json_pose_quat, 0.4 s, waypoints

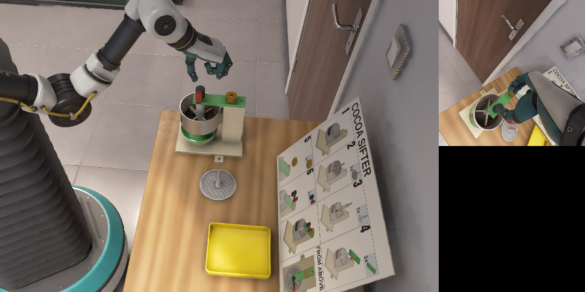R 571 -213 244, 0 0 -100, 99 -13 0, 44, tips 15 17 125, 23 75 125, 6 76 125, -10 40 66, -21 39 60. Base. Camera 244 -880 924, 30 53 -79, 90 -44 4
{"arm": {"position": [0.571, -0.213, 0.244], "rotation": [0.002, 0.750, 0.661, 0.001], "gripper": 0.044, "thumb": [0.015, 0.017, 0.125], "index": [0.023, 0.075, 0.125], "middle": [0.006, 0.076, 0.125], "ring": [-0.010, 0.040, 0.066], "little": [-0.021, 0.039, 0.060]}, "base": [0.000, 0.000, 0.000]}

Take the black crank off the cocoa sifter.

{"arm": {"position": [0.554, -0.212, 0.207], "rotation": [0.002, 0.749, 0.662, 0.000], "gripper": 0.034, "thumb": [0.015, 0.020, 0.125], "index": [0.023, 0.075, 0.126], "middle": [0.006, 0.074, 0.125], "ring": [-0.010, 0.040, 0.065]}}
